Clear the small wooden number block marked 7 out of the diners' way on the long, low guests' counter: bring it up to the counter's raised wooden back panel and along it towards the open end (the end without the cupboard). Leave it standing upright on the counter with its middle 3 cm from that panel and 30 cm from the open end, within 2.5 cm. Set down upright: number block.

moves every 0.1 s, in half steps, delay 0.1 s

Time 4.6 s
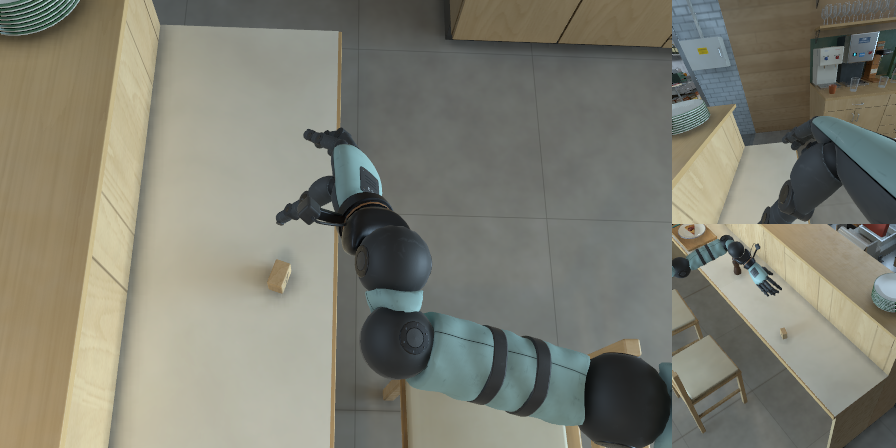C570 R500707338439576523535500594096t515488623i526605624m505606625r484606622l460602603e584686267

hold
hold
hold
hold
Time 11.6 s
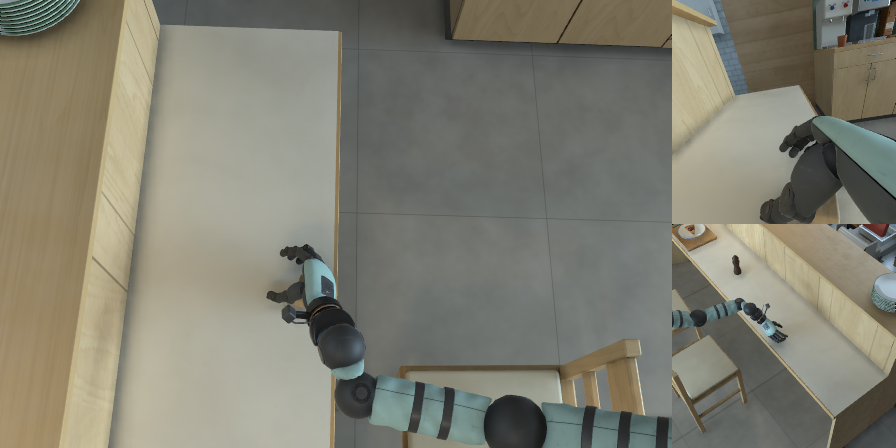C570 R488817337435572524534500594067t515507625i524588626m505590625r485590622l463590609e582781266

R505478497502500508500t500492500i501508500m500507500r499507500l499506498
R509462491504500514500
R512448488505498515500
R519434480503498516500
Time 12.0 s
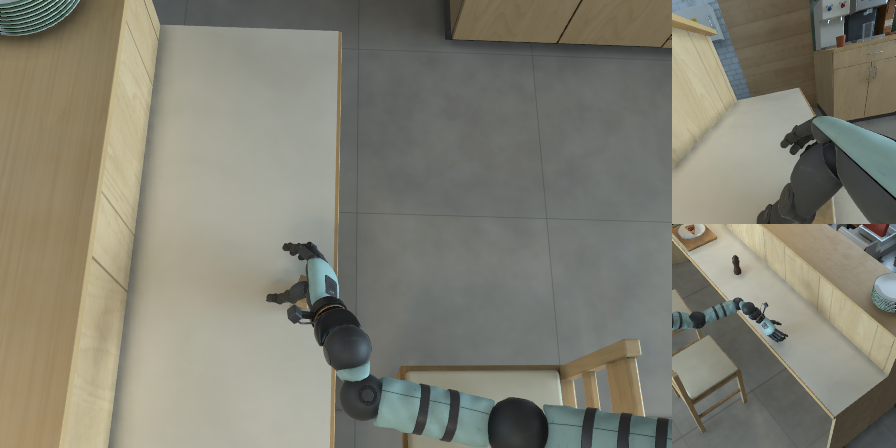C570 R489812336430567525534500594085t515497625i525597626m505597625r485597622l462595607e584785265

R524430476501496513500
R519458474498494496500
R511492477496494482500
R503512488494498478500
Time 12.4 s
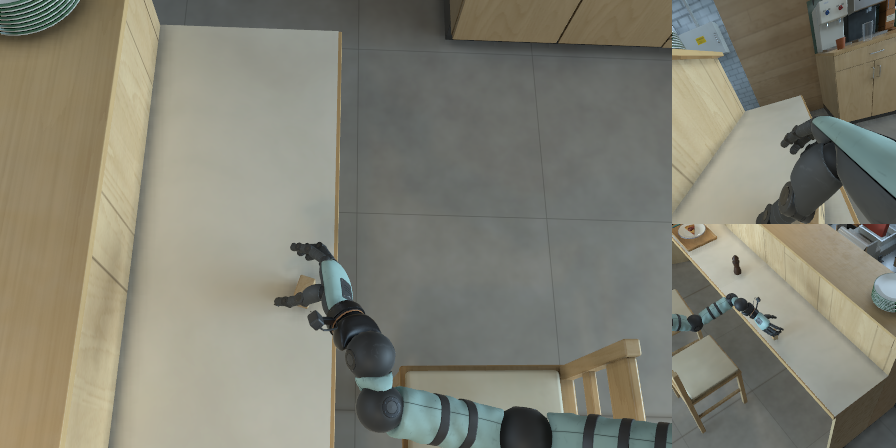C570 R493800331426563523531502595086t515496625i525597626m505597625r485597622l462596606e587790262

R498522496494500478500
R496518500497500484500
R497512499497498488500
hold
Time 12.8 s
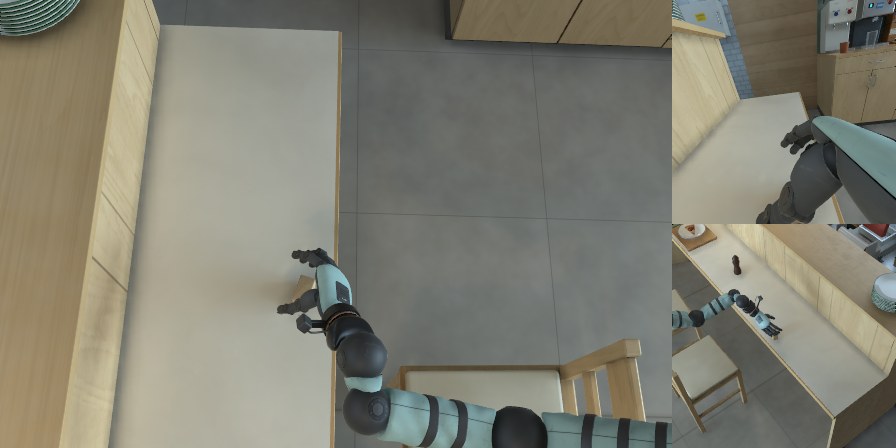C570 R494803330436574520530500595086t515496625i525597626m505597625r485597622l462596606e583784262

R501502502501500497500
hold
hold
hold
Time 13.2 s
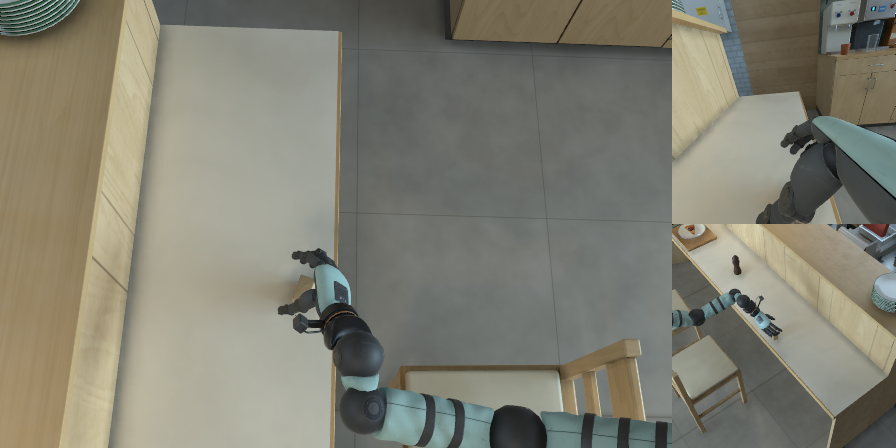C570 R494804329438576519530500596086t515496625i525597626m505597625r485597622l462596606e582783262

hold
R498500501
hold
R498500501
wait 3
B491503500
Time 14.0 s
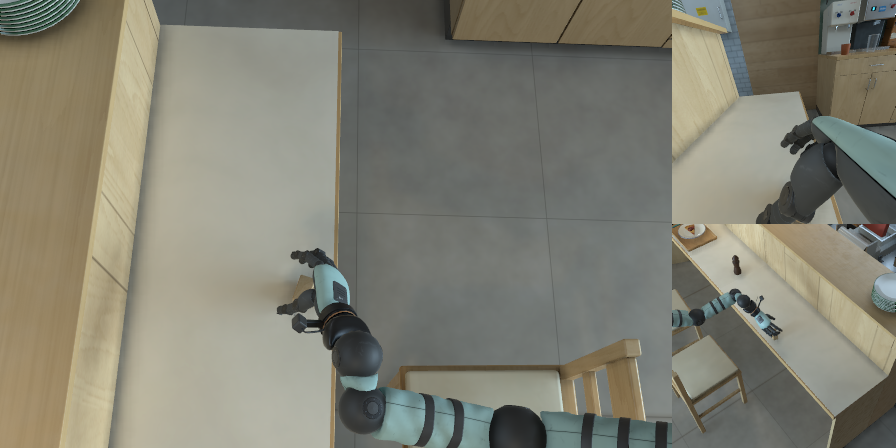C570 R493804330438576519529500596086t515496625i525597626m505597625r485597622l462596606e582782262

B477507500
B466510500
B465510500
B475507500
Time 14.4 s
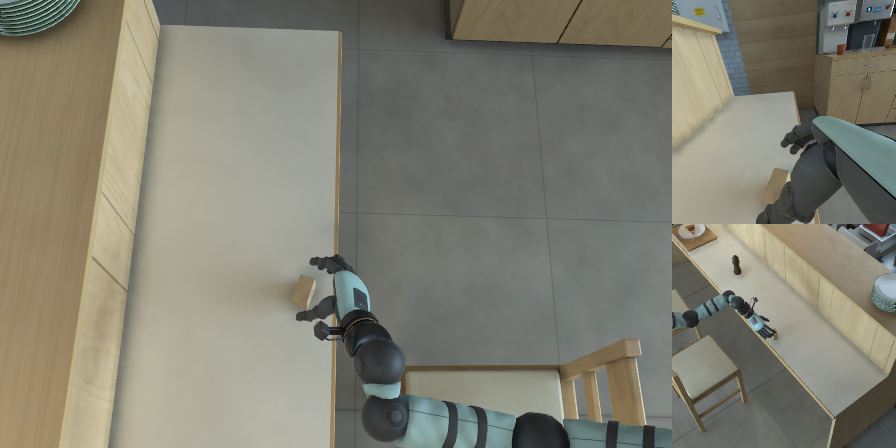C570 R504804326438576519530500596086t515496625i525597626m505597625r485597622l462596606e590782260

hold
hold
hold
hold
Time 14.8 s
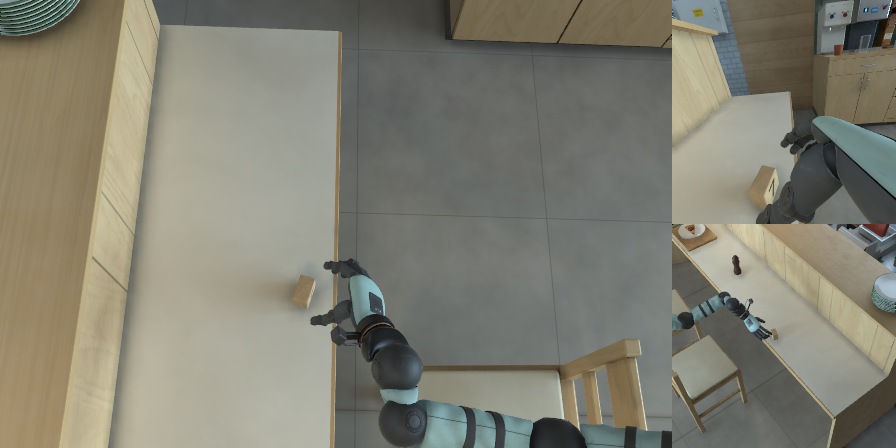C570 R508804325438576519529500596086t515496625i525597626m505597625r485597622l462596606e597782258

hold
hold
R494516507501502502500t500499500m500499500l500502499
R489536514501502506500t500503500i500496500m500496500r500496500l500499501
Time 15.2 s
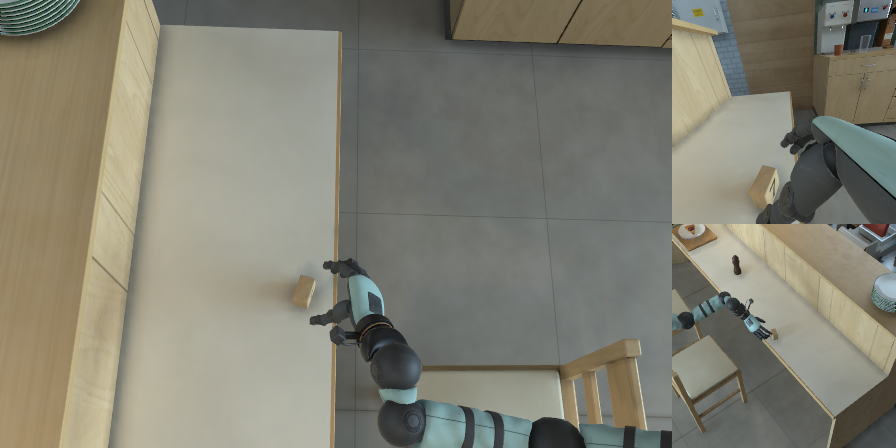C570 R508804325438576520530500596086t515496625i525597626m505597625r485597622l462596606e596782258

R480548518502504508500m500495500r500495500l501496502
R471552518503504507500i500496500m500495500l501493503
R469542514503502505500t500503500i500496500m500496500r500496500l501497501
R477528508t500503500m500498500l501498501
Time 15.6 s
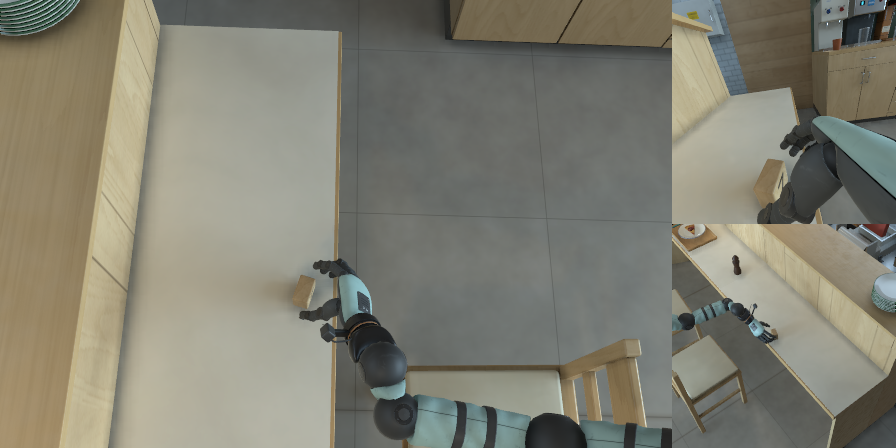C570 R503815329435573522532500595078t515499625i525593626m505592625r485593622l463592608e597783259

R488512503
Rt500501500m500499500
Rt500507500i500496500m500497500
R500500500t500501500i500500499m500499500
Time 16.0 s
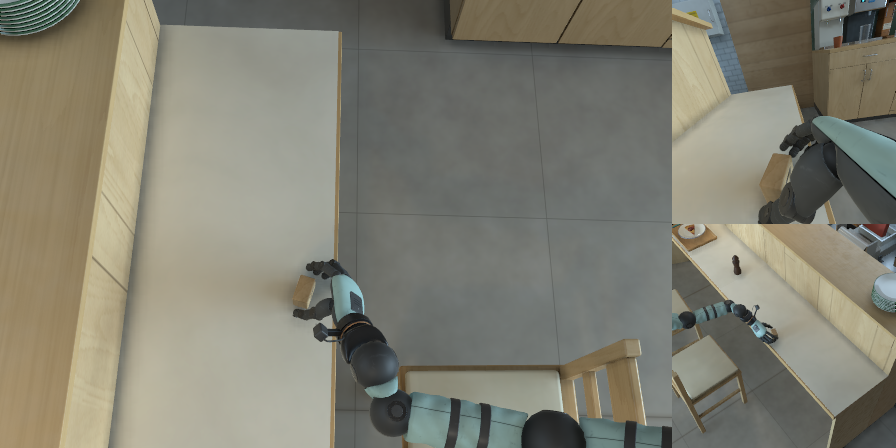C570 R500818330434572523532500595073t516502625i524590626m505590625r485591622l463590609e595780260

Rt500503500i500498500m500499500r500497500l501498501
R499502503t499498499m500499500r500499500l500499500
R497502504t500502499i500495500m500495500r500496500l501496501
R498502501t500506500i499492500m500492500r501494500l501494500
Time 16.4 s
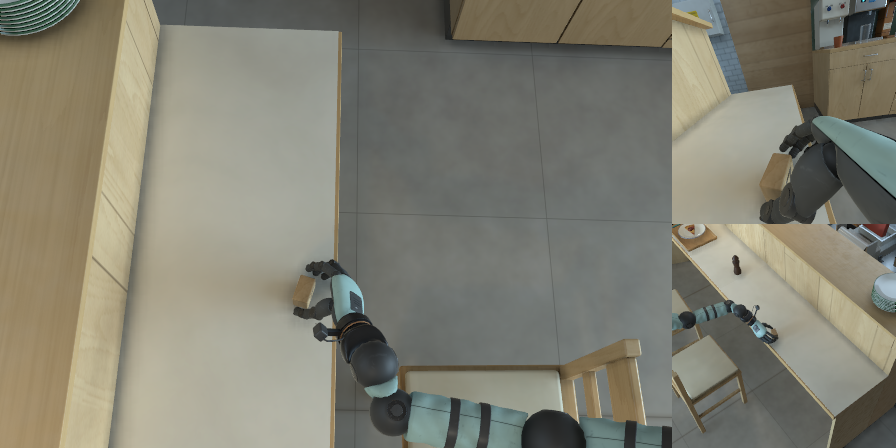C570 R500818330434572522532500595068t515505625i524588626m505588625r485589622l463588609e595780260

Rt500509500i499490500m500489500r501490500l502491500
Rt500511500i499489500m500489500r501489500l502490500
Rt500511500i499494500m500493500r501489500l502490500
Rt500509500i500495500m500495500r500495500l501495500
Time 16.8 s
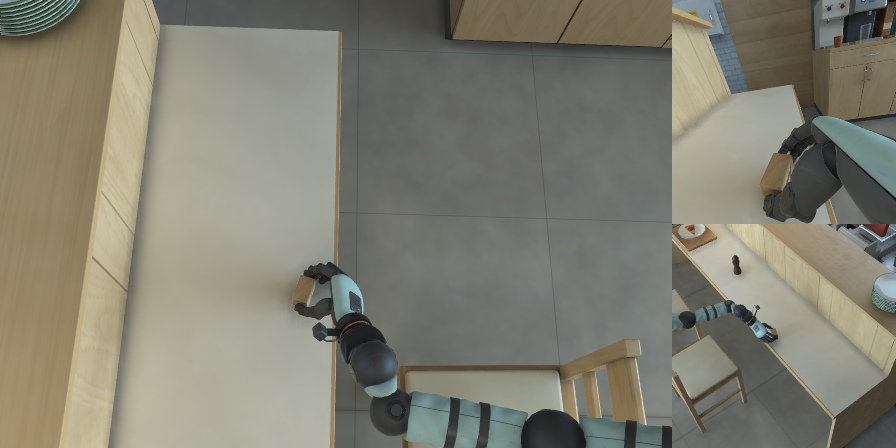C570 R500818330434572522532500595048t515514624i523576625m505577626r486578622l465578609e595779261

R500498500t500508499i500496499m500498499r500495500l501495500
R499488498t501520496i499489498m500494498
R497474493t503531492i499483496m500490497
R486466476500496500500t503531492
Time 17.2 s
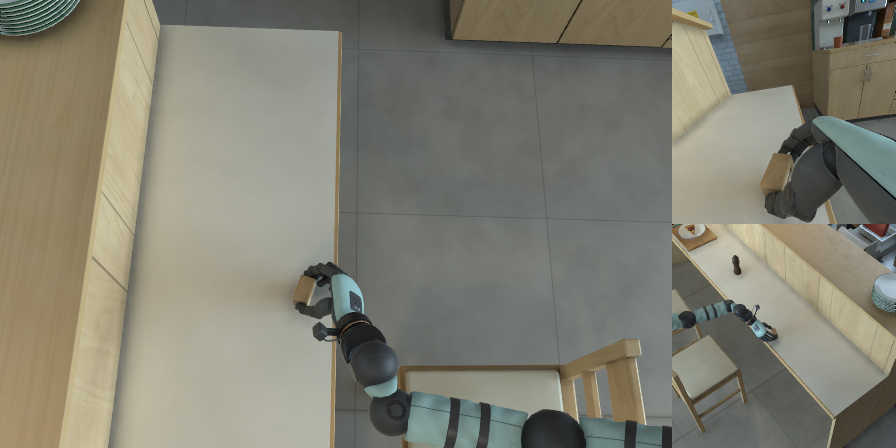C570 R500816330434572523532500595045t514516624i523576625m505577625r487572622l467572610e595779260

R476464458500492500500t504532491i498480496m500487497r500498500l500498500
R472472445500482500500r500497500l501497500
R467480438500472500500t504531492
R467490434500468500500t504529493i498481496l500499500
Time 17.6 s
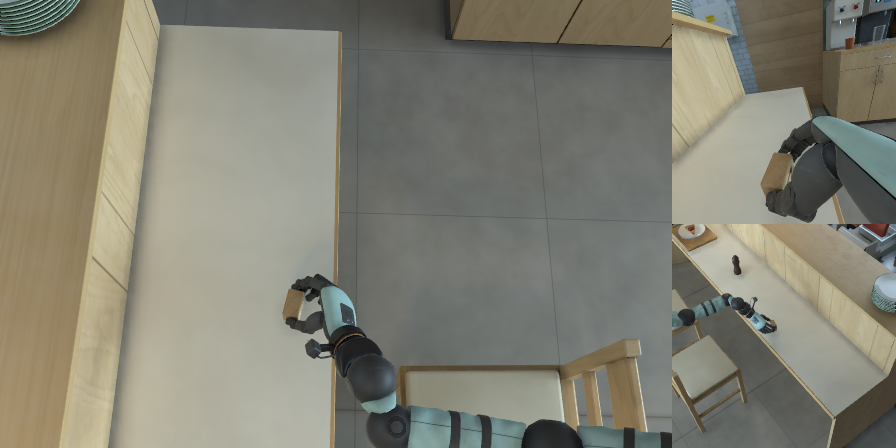C570 R495809319432572515522500597044t514517624i523576626m505577626r487569622l467569610e594779257

R464490433500466500500t503527493i499482496m500488497
R462494434500466500500t503524494i499484496m500489497
R463496436501466502500t503522495i499485497
R468498442501470502500t503522496m500490498
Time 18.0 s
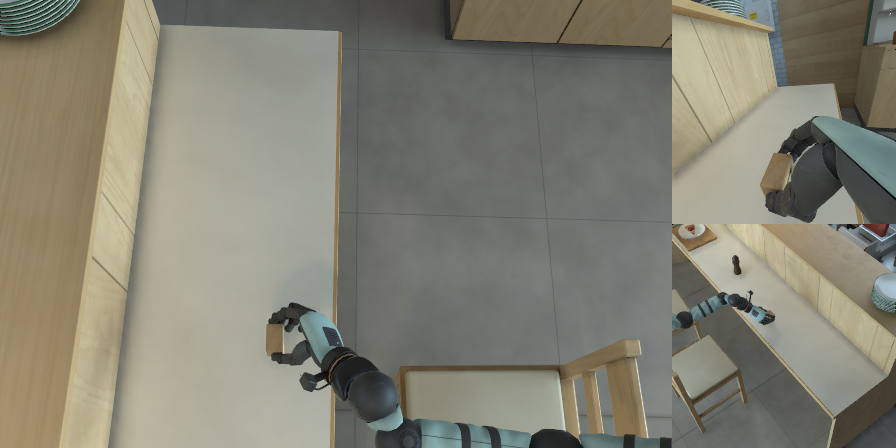C570 R486808304431572498497500600044t514516624i523575625m505576626r487569622l467569610e597784254

R475500452498476501500i499487498
R481500465498482501500
R487498477500486500500m500491498
R492500488
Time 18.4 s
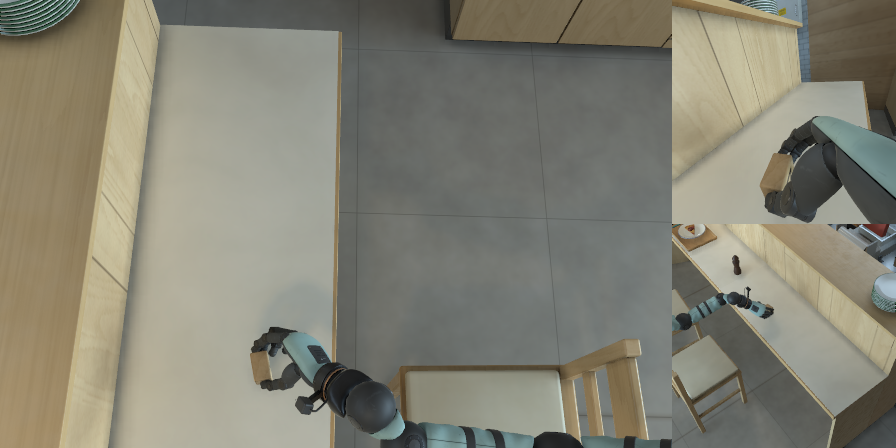C570 R481808293432572486480500598045t515516625i523575626m505576626r487568622l467569610e599788253

hold
hold
hold
Rt503522496
B502496500
